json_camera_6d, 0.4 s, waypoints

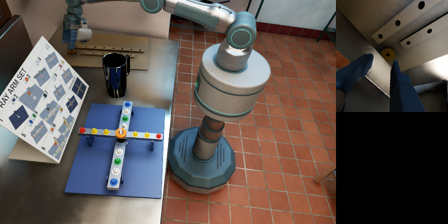R -505 -341 1292, -32 76 57, 66 61 -44, 47. Base. Camera 1777, 10 -64 -76
{"arm": {"position": [-0.505, -0.341, 1.292], "rotation": [0.682, -0.237, 0.691, 0.659, 0.609, -0.442], "gripper": 0.047}, "base": [0.000, 0.000, 0.000]}

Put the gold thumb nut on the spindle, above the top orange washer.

{"arm": {"position": [-0.510, -0.316, 1.313], "rotation": [0.781, -0.128, 0.611, 0.516, 0.683, -0.517], "gripper": 0.047}, "base": [0.000, 0.000, 0.000]}
